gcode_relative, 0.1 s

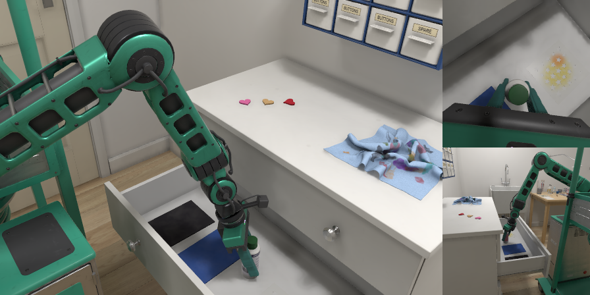R 440 567 37, 24 24 -94, 71 -71 0, 43. Camera 965 34 918, -64 52 -56, 63 78 0

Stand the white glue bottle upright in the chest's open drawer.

G91 G1 X0.5 Y-0.3 Z-0.6 A0.0 B0.0 C0.0 S72.3
